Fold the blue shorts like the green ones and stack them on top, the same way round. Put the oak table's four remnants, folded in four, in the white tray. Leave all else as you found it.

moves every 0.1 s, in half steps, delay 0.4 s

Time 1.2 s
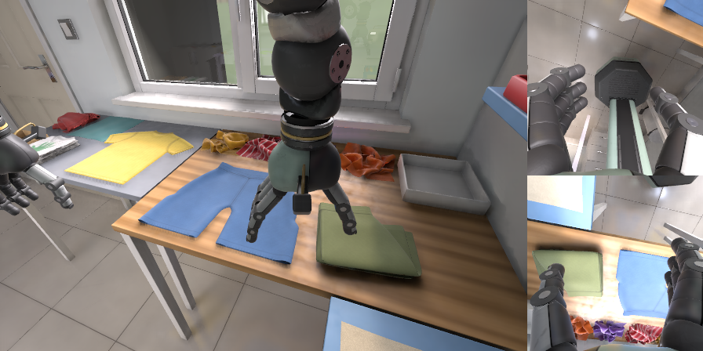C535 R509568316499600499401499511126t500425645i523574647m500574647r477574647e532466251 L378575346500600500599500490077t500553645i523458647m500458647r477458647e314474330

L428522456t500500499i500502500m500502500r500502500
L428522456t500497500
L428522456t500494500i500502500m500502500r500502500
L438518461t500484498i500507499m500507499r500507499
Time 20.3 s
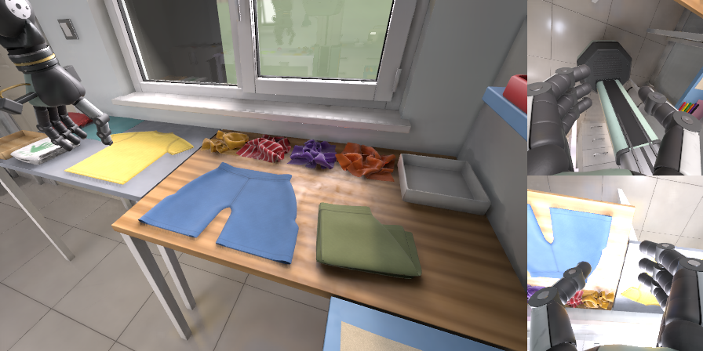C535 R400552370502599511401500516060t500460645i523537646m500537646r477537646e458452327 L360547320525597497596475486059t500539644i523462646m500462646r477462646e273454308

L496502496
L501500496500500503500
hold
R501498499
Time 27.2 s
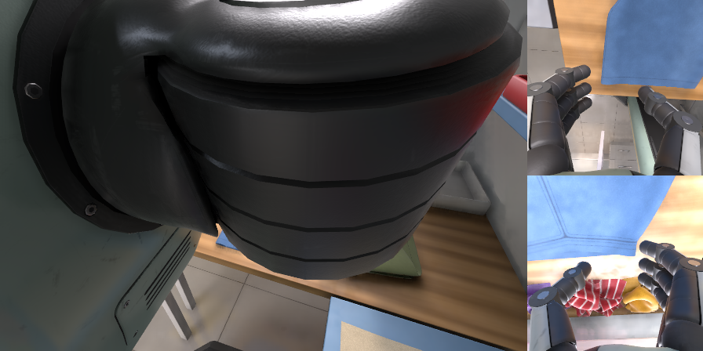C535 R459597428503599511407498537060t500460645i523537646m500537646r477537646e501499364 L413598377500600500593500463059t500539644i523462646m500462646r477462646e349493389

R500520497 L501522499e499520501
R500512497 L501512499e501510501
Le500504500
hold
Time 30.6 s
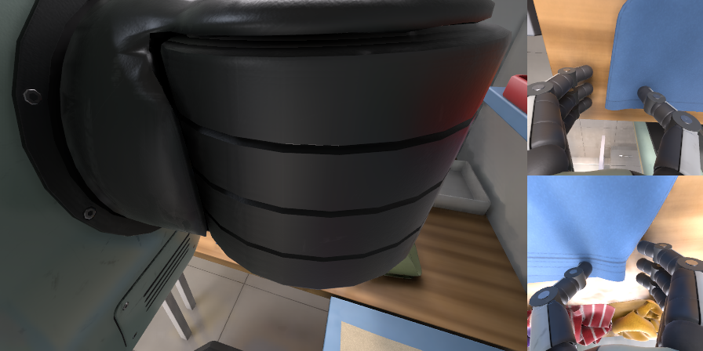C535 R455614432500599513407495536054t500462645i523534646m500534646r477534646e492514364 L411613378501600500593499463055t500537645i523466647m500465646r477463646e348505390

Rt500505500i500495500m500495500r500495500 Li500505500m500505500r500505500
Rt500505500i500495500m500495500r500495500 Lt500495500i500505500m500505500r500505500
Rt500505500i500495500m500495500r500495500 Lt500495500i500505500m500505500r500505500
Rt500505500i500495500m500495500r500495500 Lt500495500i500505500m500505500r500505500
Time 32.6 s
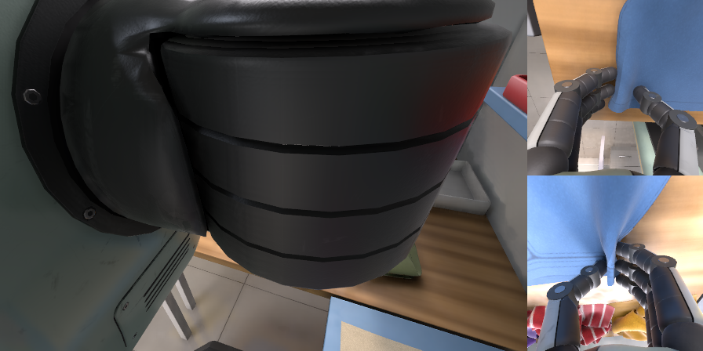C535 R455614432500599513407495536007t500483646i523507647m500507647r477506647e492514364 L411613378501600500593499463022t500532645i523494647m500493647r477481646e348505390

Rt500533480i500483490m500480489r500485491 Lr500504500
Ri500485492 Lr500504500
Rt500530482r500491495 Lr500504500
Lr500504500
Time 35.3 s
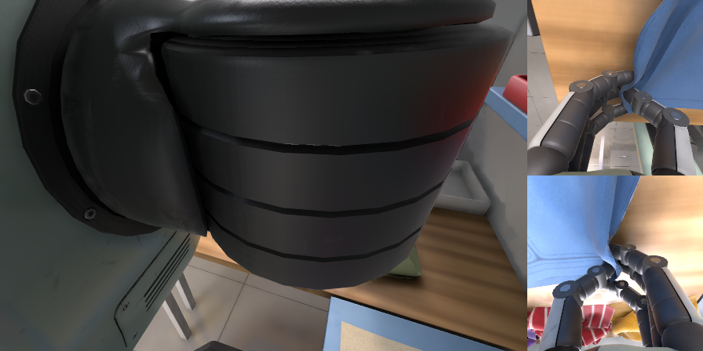C535 R455614432500599513407495537000t500491643i523497644m500509648r477488639e492514364 L411614378501600500593499463000t500519642i523512641m500501646r477513639e348505390

R508466494 L518444487r500501500
R511468494497498500500 L523442489499498501500
R513470493 L523446489499498501500t500480490m500517491
R514470494497498500500 L524448487
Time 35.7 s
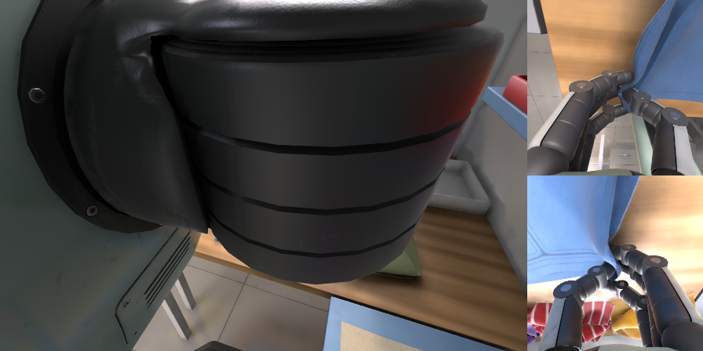C535 R455611432500599512407496536000t500492643i523498645m500509649r477487639e492512364 L413607378501600500593499464000t500517642i523512641m500500646r477513639e348503390

R517472494 L530448487500498500500
R518472493497498500500e506478500 L537448486e533458507
R521474490496498499500 L538454484500498500500e538460507
R523476491496498499500 L540458483e540462506
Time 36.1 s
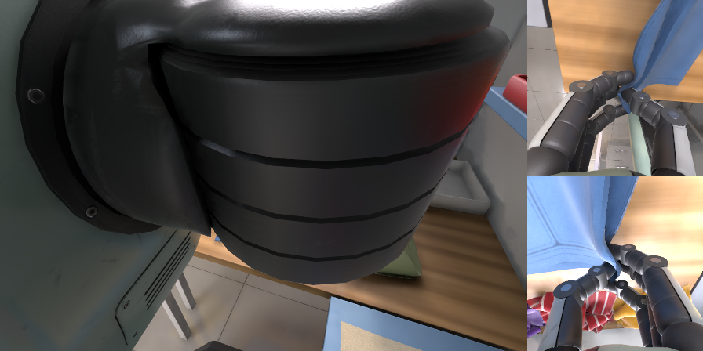C535 R457605431499599510406496534000t500492643i523498645m500510649r477487639e495508364 L417596376500600500594500465000t500517642i523512641m500499646r477514639e352495391

R523478491497498500500 L542460483500498500500e547450501
R524480490497498500500 L545460483e552446498
R528480489497498500500 L548464480500498500500e551460500
R528482489497498500500 L552470479e551472503
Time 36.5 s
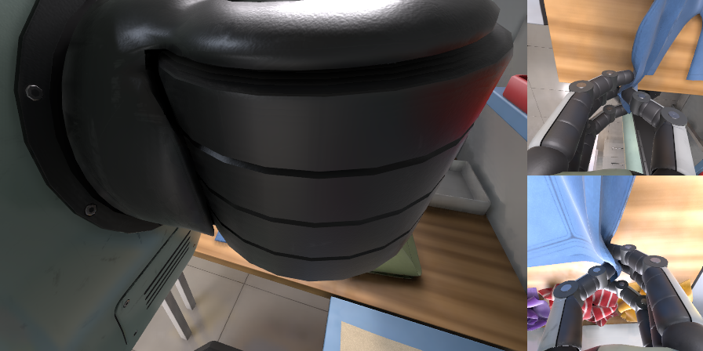C535 R461599430500600507406497533000t500493643i523498645m500510649r477487639e498503364 L425585373500600500594500467000t500517642i523511641m500499646r477514639e359487392

R527486490497498500500 L554476480499498499500
R528490491497498500500 L554482480
R528492489496498499500 L554488480500498500500
R531494489496498499500 L555492479
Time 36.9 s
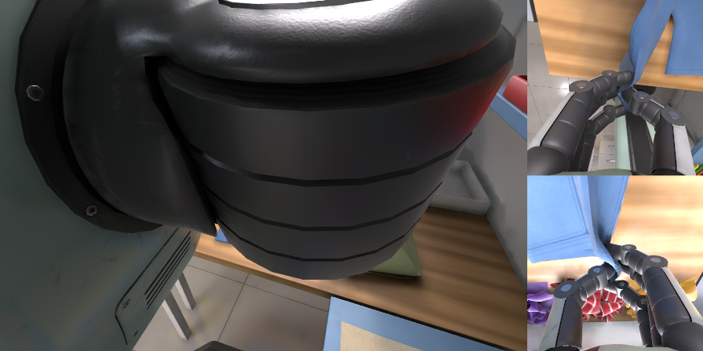C535 R466595428500600505405498532000t500493643i523498645m500510649r477487639e503499364 L434577370500600501595500468000t500517642i523511641m500499646r477514639e370476392

R531496489497498500500 L557494477500498500500
R531496489496498501500t500522486i500490494m500476489r500501500 L557496477
R524496490t500518490i500492496m500479491r500503502 L548496483
R517498491t500521488i500491495m500477490r500502501 L533498487e531494497
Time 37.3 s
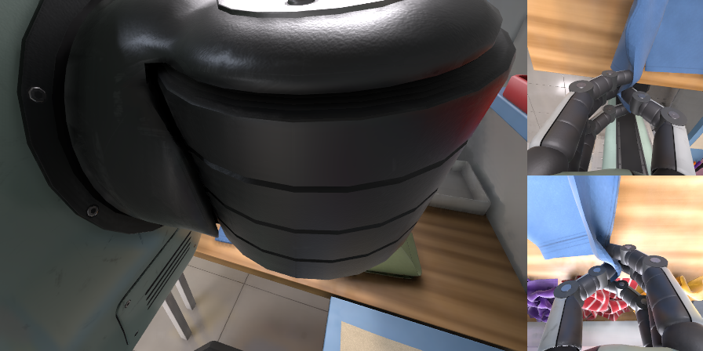C535 R472594427500600503405499530000t500493643i523497645m500510649r477487639e507497363 L446574366500600500595500470000t500516642i523511641m500499646r477514639e383473393

R508498494t500520488 L516498490
Rt500515492i500494497m500481492r500503502
Rt500510495i500497498m500483493r500506503
hold
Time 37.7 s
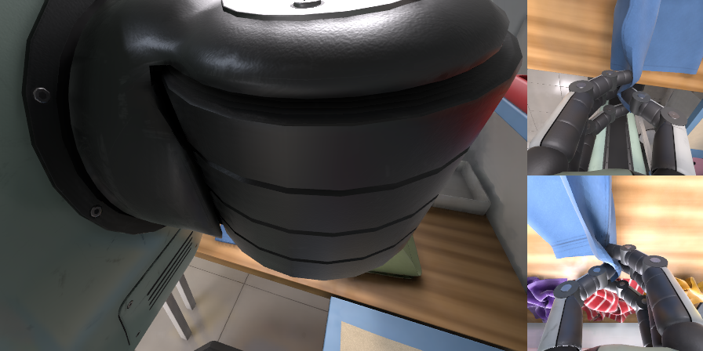C535 R477593425500600500404499529000t500493643i523498645m500510649r477489640e512496363 L457574363500600500596501470000t500516642i523511641m500499646r477514639e396472393

R501500499i500496498
Rt500510495
L500498497500498500500
hold
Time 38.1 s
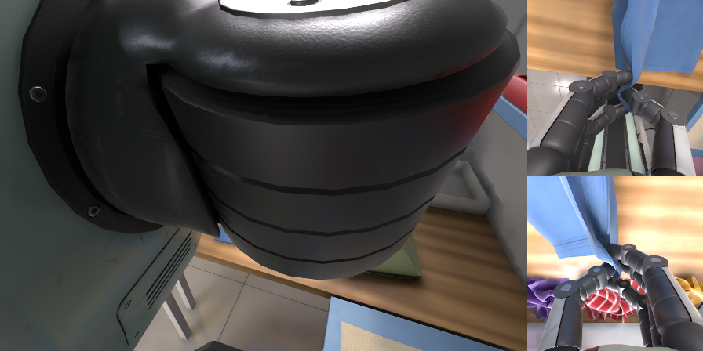C535 R478593425500600500404500529000t500492643i523498645m500510649r477492642e514496363 L458574362500600500596500470000t500516642i523511641m500499646r477514639e399471393

R500498497 L500498497500500500500
L503500497
R507498496 L513500493
R516500493501498504500 L525500489
R524500490503498508500 L541504484500500503500
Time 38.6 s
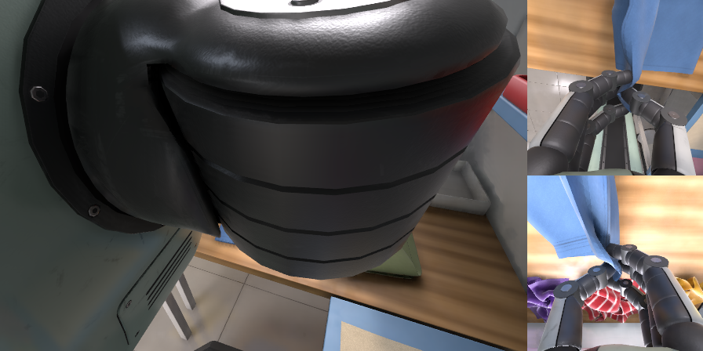C535 R478593425500600500404500529000t500492643i523499645m500510649r477493642e513496363 L458574362500600500596500471000t500516642i523511641m500499646r477514639e399471393

R531500489504500513500t500512494r500500501 L555510482
R531502489506500514500 L558512481500500503500
R531504489504500513500t500513493i500494497m500482492r500499500 L555514482500500503500
R527506487504500513500t500510495i500496498m500483493r500502500 L552518482500502503500
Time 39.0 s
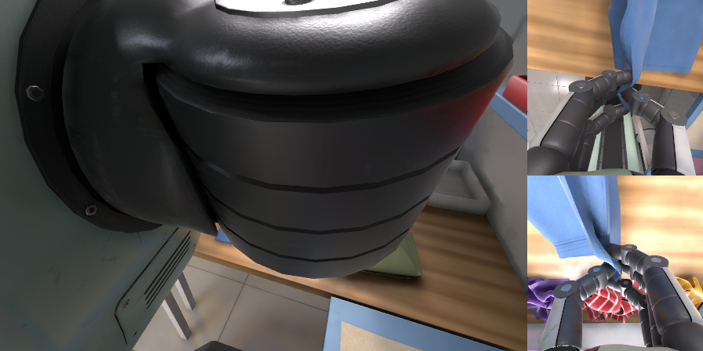C535 R480593424498600501404498529000t500492643i523499645m500510649r477494642e516495362 L462574361500600500596500471000t500516642i523511641m500499646r477514639e402471392

R525506489506500511500 L549524482500502503500
R527510490506500511500r500502501 L548528483500500503500
R525514491504500513500 L545532483500500503500
R524518490504500513500 L544538484
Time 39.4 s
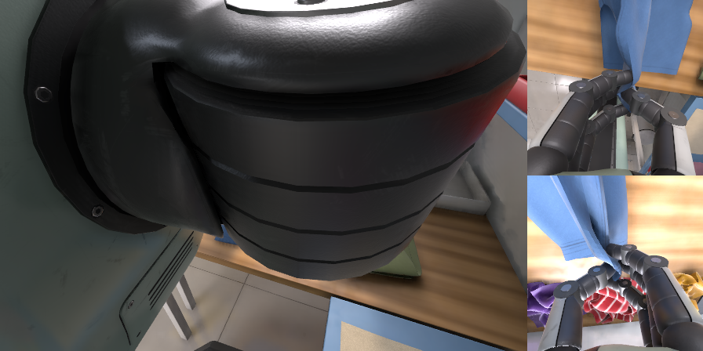C535 R486594422488599504405488529000t500492643i523498645m500510649r477492643e530496359 L474577357496600500596503471000t500516642i523511641m500499647r477514639e416474390

R523520491504500513500e538516482 L540542486500500503500
R520522491506498511500 L535544487
R518522493506498511500 L531546489
R516524493504500513500 L527548490500500503500
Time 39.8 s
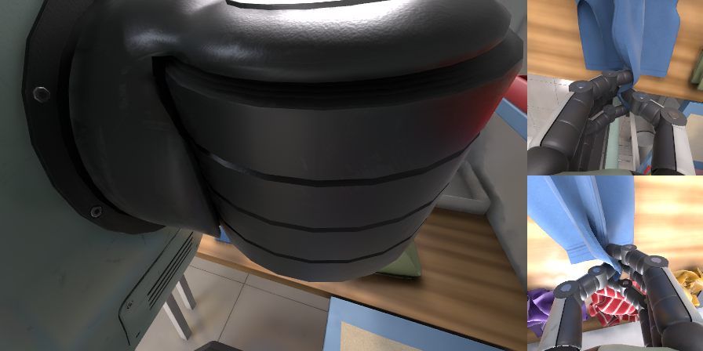C535 R492597421479598508407478528000t500492643i523498645m500510649r477494643e542499355 L484584354493600500595506471000t500516642i523511641m500499647r477514639e430478387

R514524494504500513500 L525550489
R511526494504500510500 L523552491500500503500
R510526496504500510500 L517552491
R506524497504500510500 L510546493
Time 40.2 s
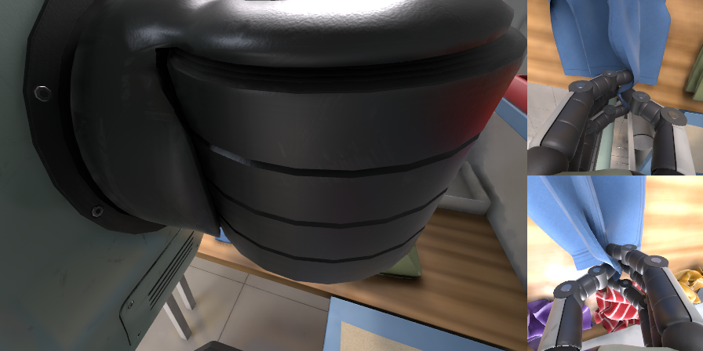C535 R497602419471595512409469527000t500492643i523498645m500510649r477494643e551503350 L492594352491600499595508471000t500516642i523511641m500499647r477514639e440486383

R503516500504500507500 L506532497500502500500
R501508499 L500518497
R499500499501500501500t500513493i500494497m500482492r500500499 L497506497500500500500
Rt500516492i500493497m500480492r500498499
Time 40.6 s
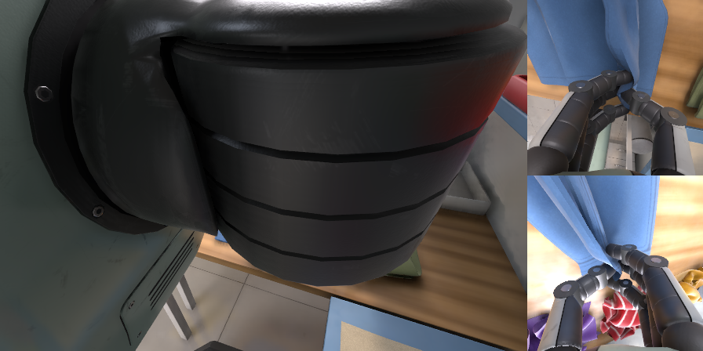C535 R500608418463592514412460526000t500492643i523498645m500510649r477494643e557509346 L497606350489599499595511471000t500516642i523511641m500499647r477514639e448494379

Rt500518489i500491495m500478490r500497498
Rt500519489 Lm500517491
R497498500499500499500t500512493i500498497m500485492r500505501 Lt500486494i500496501m500509494r500493503
R499498499497500494500t500496499i500514501m500501496r500519504 L500498497499500499500t500498500i500480505m500492499r500482505
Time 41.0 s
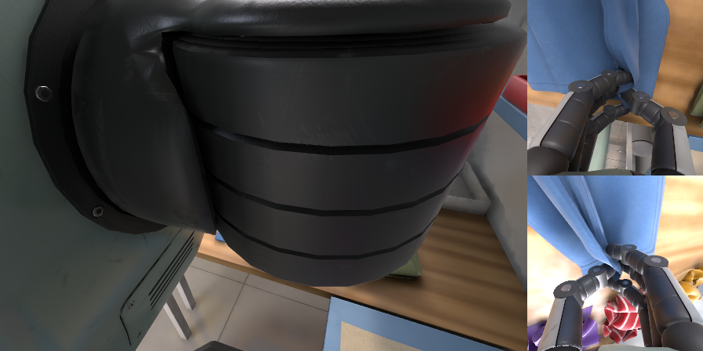C535 R500610418460591516413458526000t500493643i523498645m500510649r477493642e559511345 L498610350488599499595511471000t500516642i523511641m500499647r477514639e450497378

R499498499497500492500t500483502i500523502m500512497r500524505 L500500497497500497500t500509503i500474505m500485499r500469507
R500496500496500490500t500480503m500514498r500529505 L499500499499500496500t500513504i500470504m500479500r500468505
R501498499496500490500t500482502i500517501m500513499r500523502 L500500500i500475502m500481501
R500498497497500489500t500491501i500509500m500506500r500512501 L500500500499500496500t500506501i500480500m500489501
R499500496496500487500r500504500 L501500499499500496500i500493500m500496500
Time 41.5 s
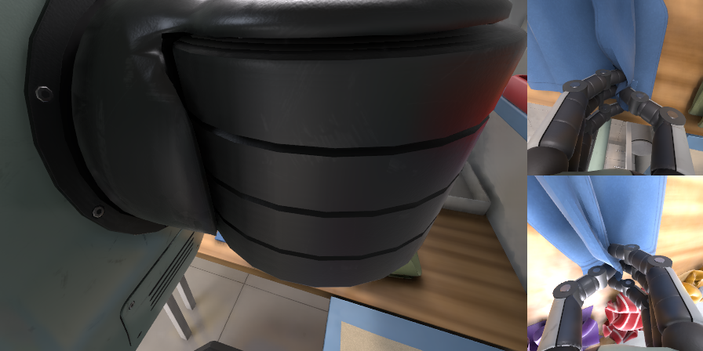C535 R500610418463592515412460526003t500492642i523504645m500513648r477500643e558511345 L498609350489599499595510471002t500514641i523500644m500494646r477504642e450497378

R500498497494500489500 L501500499499500496500i500501500
R500498497496500490500 L500500497499500496500i500505500
R501498499497500489500 L499500499499500496500
R500498497497500489500 L500500497499500496500
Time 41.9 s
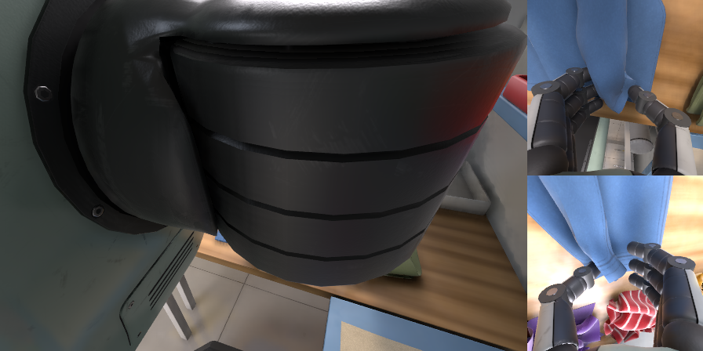C535 R501610418469594512409467527034t500474645i523524646m500525646r477525647e555509348 L499610350492600498595507471033t500526645i523471646m500475647r477477646e449498379

R500498497496500490500 L501500499499500496500
R500500497494500489500 L501500499499500496500
R499500499496500487500 L500500497
R499498499497502492500 L500500497500500497500
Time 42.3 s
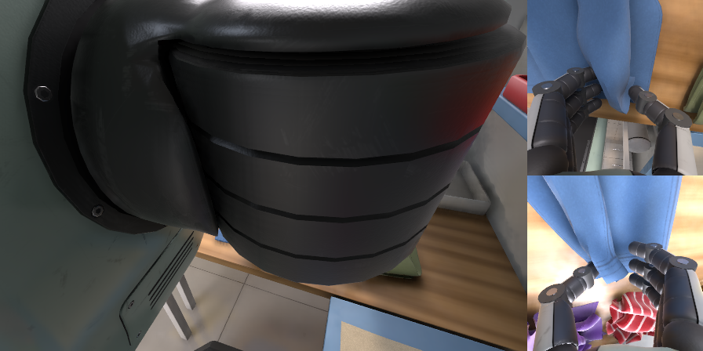C535 R501610418477597509407475527034t500473645i523525646m500525646r477525647e551507351 L499610349494600496596504471034t500526645i523475646m500475646r477476647e448498380

R499498499497500494500 L500500497500500497500
R500498497499500496500
hold
hold
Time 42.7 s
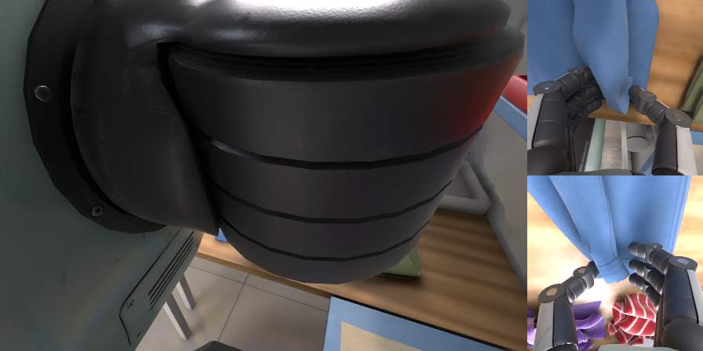C535 R502610417485599506405484528034t500473645i523525646m500525646r477525647e546506353 L500611349497600496596502471034t500526645i523475646m500475646r477476647e447499381

hold
hold
R497498500
R494498500 L494498500
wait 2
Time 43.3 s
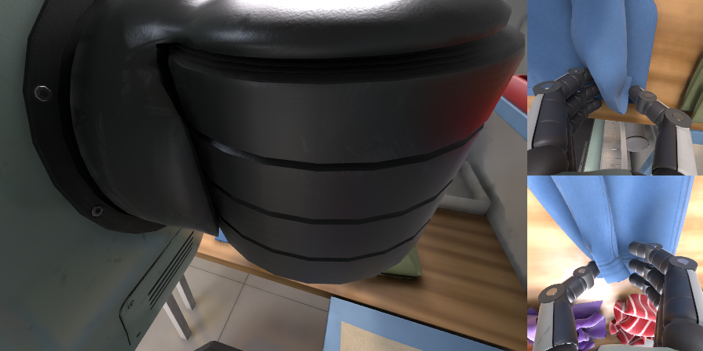C535 R502610417487599505405486529034t500473645i523525646m500525646r477525647e544505354 L500611349498600495596501471034t500526645i523475646m500475646r477476647e446499382

hold
hold
R501498499t500497500i500503500m500503500r500503500 L501498499499500499500t500504500i500497500m500497500r500496500
R507498496500500497500t500493500i500507500m500507500r500507500 L506498497t500507500i500493500m500493500r500493500
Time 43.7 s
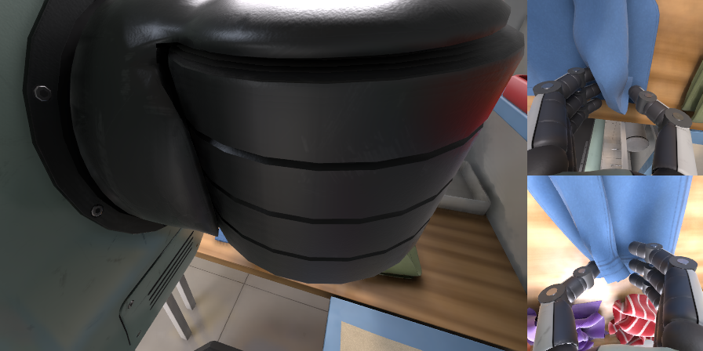C535 R502610417487599505405486529034t500473645i523525646m500525646r477525647e544505355 L500611349498600495596501471034t500526645i523475646m500475646r477476647e446499382

R513498493497500494500t500490500i500510500m500510500r500510500 L510498496500500497500t500510500i500490500m500490500r500490500
R514498491497500494500t500490500i500510500m500510500r500510500 L514498494500500497500t500509500i500492500r500492500
R514498491499500493500e494492503 L516498493499500496500t500506500
R518500490499500493500e492492503 L516498493499500496500r500497500
R517500491497500492500 L516498493499500496500
R517498491496500493500 L516498493
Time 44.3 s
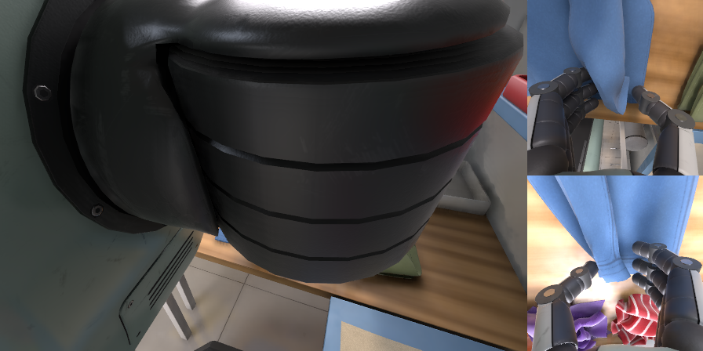C535 R504610417489599504405489529048t500467645i523532646m500532647r477532647e544505354 L502611349499600495596499471048t500533645i523468647m500468646r477468647e447499381

R516496490497500494500t500499500 L517498494499500496500
R516498490499500493500 L517498494
R517500491499500493500 L516498493499500496500
R517498491499500493500 L516498493
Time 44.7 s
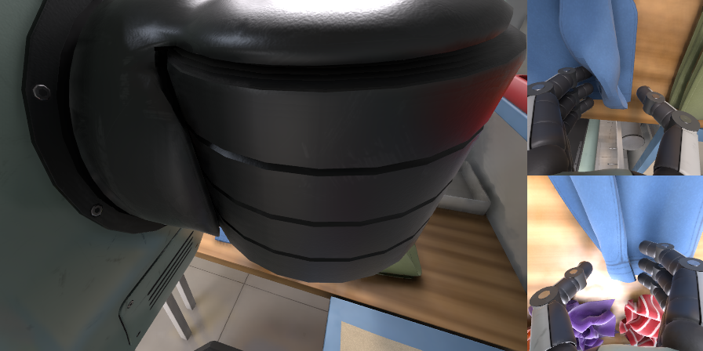C535 R507611415494600502405493529058t500462645i523537646m500537646r477537647e543503355 L505611347501600494596497471055t500537645i523465646m500465646r477465647e448500381

R517498491496500493500 L516498493499500496500
R516500490496500493500 L516498493
R514500491499500493500 L514498494499500496500
R514498491499500493500 L516498493
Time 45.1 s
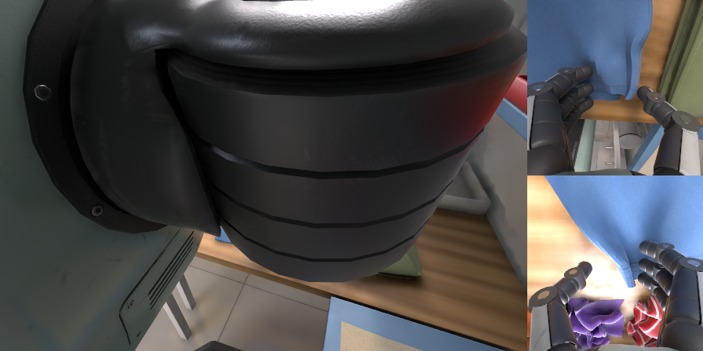C535 R511611414498600501404498529058t500461645i523537646m500537646r477537647e543502355 L509610346504600493595494471055t500537645i523465646m500465646r477464647e449501380

R513498493497500494500 L511498494500500497500
R508498494 L508498494500500497500
R504498496
hold
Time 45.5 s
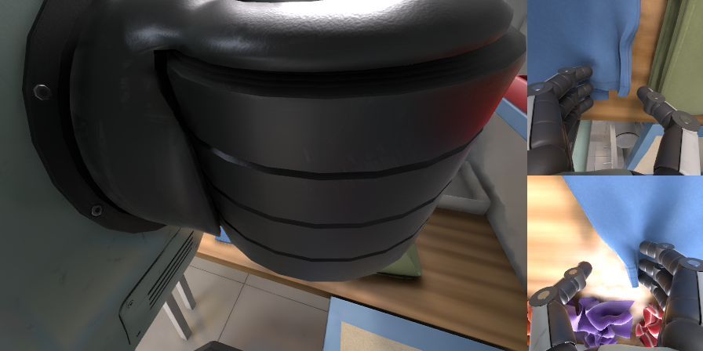C535 R516611412503600499404504529059t500461645i523537646m500537646r477537647e543502355 L513610345506599492595492471055t500537645i523465647m500465646r477464647e450502379

hold
hold
R499482499 L497484500
R497466497 L497466500
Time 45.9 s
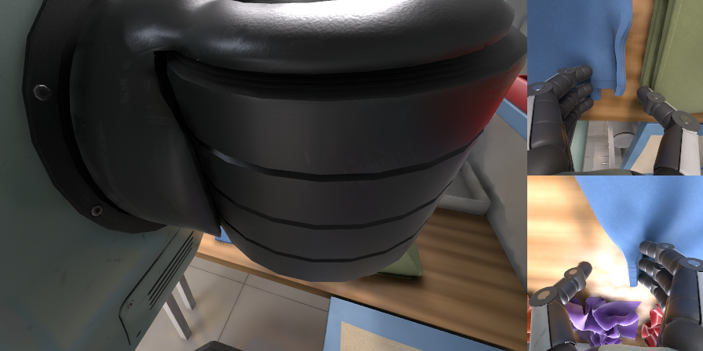C535 R518611411506600497404506529059t500461645i523537646m500537646r477538647e543501355 L515610344507599492595490471055t500537645i523465647m500465646r477464647e451502378

R497452497501500499500 L494454500
R496448499 L490450501
R492448500503500500500 L486456503501500501500
R484458501503500500500e494472497 L484464504503500503500
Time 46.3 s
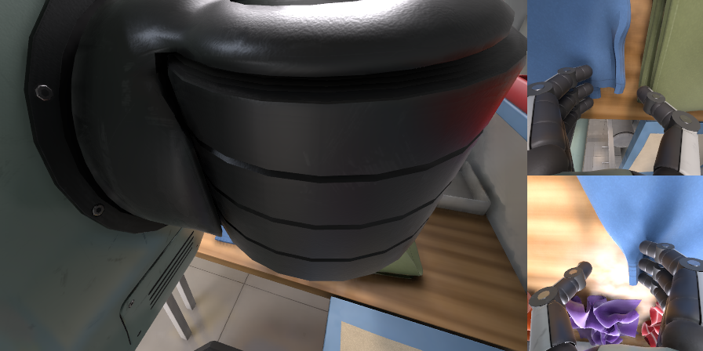C535 R518609411506600497404506529059t500461645i523537646m500537646r477538647e543501354 L515608345508599492595490471055t500537645i523465647m500465646r477464647e451501378

R477462506506500500500 L482470507503500503500
R470464510506500500500 L476472510503500503500
R463466511506500500500 L472476511503500503500
R455466514506500500500 L467476513503500503500
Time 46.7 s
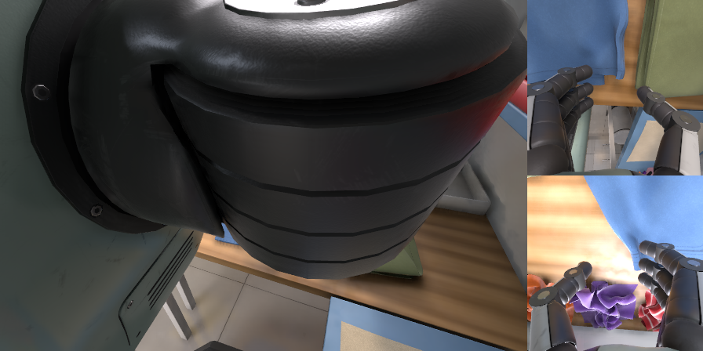C535 R517599411506600499404506529059t500461645i523537646m500537646r477538647e545495353 L514599345507599492595491471055t500537645i523465647m500465646r477464647e448495379

R449470517 L463478514503500503500
R442472521504500501500 L462480516503500503500
R435474523506500500500 L458482520503500503500
R429476526506500500500 L453484521503500503500
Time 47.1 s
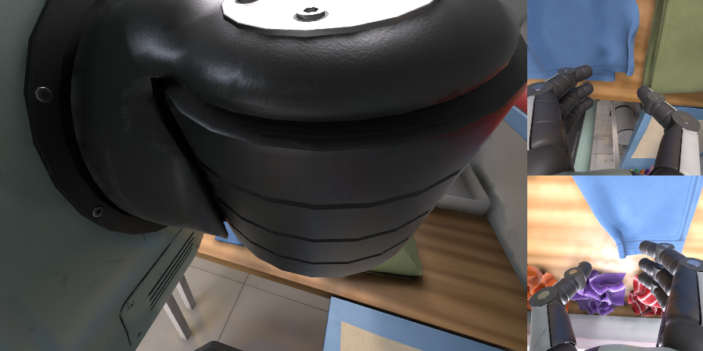C535 R511591414506600504404505529059t500461645i523537646m500537646r477538647e543490353 L509593348505600495595494471055t500537645i523465647m500465646r477464647e445490381

R419480527506500500500 L449486526503500503500
R414484530506500500500e425500521 L445488527503500503500
R410488534506500500500e415502520 L442492527504500504500
R407488534506500500500 L442494527
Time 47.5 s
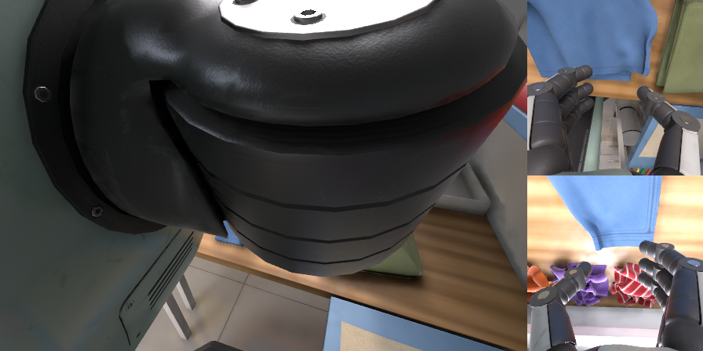C535 R498585419506600507404503529059t500461645i523537646m500537646r477538647e535488356 L500589352503600497596496471055t500537645i523465647m500465646r477464647e439486384

R422492527506500500500 L451496521503500503500
R443496520 L463496517
R470498510 L482498507
hold
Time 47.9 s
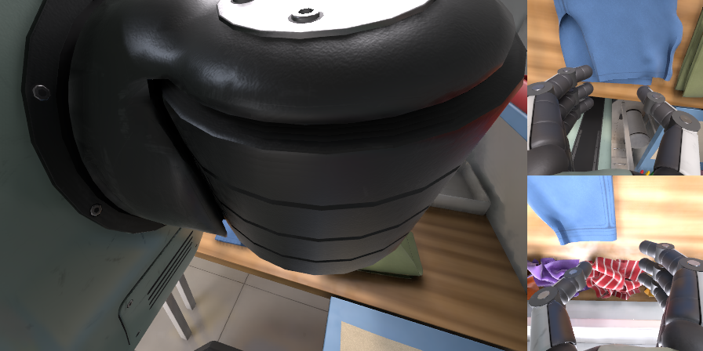C535 R479582426505599510404502529059t500461645i523537646m500537646r477538647e519487360 L488587358501600499596499471055t500537645i523465647m500465646r477464647e430483388

hold
hold
hold
hold
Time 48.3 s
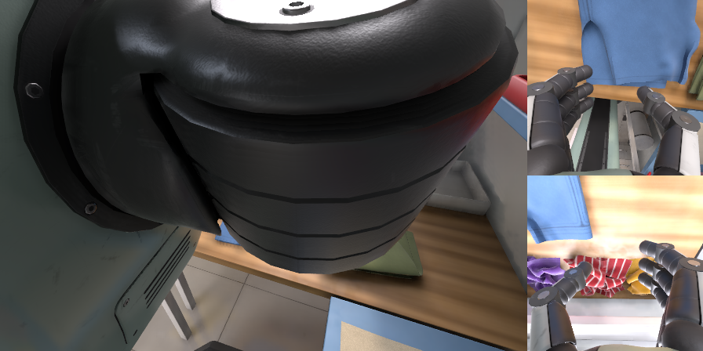C535 R469582431506599512404502529059t500461645i523537646m500537646r477538647e505490362 L482587361500600500596500471055t500537645i523465647m500465646r477464647e423482391

hold
R503498497
hold
hold
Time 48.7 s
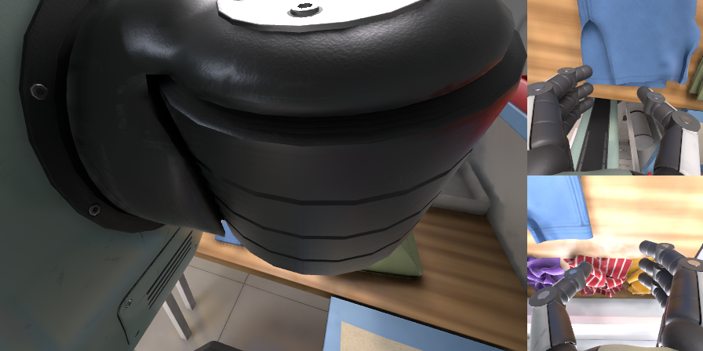C535 R469582430505599512404501529059t500461645i523537646m500537646r477538647e506490362 L482587361500600500596500471055t500537645i523465647m500465646r477464647e423482391

hold
R516510482 L507508493
R534526463499500501500 L516518487
R551540446496498504500 L527530482501500501500
